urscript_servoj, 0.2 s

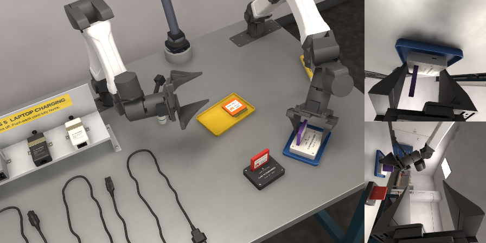R joints 0 7 146 -81 27 84, 385 -128 203, 44 89 14, -39 5 92, 75. L joints 17 45 69 38 67 -38, 564 103 22, 31 -50 -81, 87 49 2, 70. Camera 1064 -492 918, -62 27 -73, 50 86 -11
servoj([0.0031, 0.1266, 2.5542, -1.4119, 0.4787, 1.4610]) # right
rq_move(1) # right
servoj([0.2949, 0.7802, 1.1992, 0.6630, 1.1696, -0.6627]) # left
rq_move(19) # left

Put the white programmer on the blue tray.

servoj([0.2947, 0.7802, 1.2008, 0.6568, 1.1696, -0.6618]) # left
rq_move(0) # left
